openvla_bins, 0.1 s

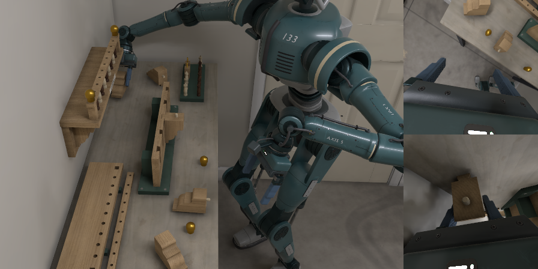R -342 -217 1878, -11 99 -8, 99 11 -10, 53. L 145 133 1203, -35 79 50, -31 -61 73, 110. Base. Camera 1094, 2 -77 -64

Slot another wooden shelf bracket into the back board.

128 128 128 128 128 128 31 128 128 128 128 128 128 255 128 128 128
